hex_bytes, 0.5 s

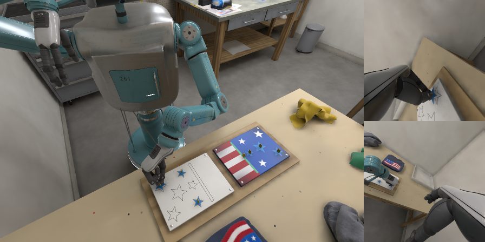R -319 261 432, 0 100 0, 12 0 -99, 96, tips 15 -12 123, 21 106 124, 4 106 125. L -89 563 231, 15 90 -40, 82 11 57, 0, tips 15 -39 125, 17 -50 125, 7 -44 64. Camera 615, -2 75 66, 100 2 0

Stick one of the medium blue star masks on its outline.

80080080080080080000080080080080080080080080080083280987C7F27FC7E3FFF7FE85281C7F77CF81B8007F37F4
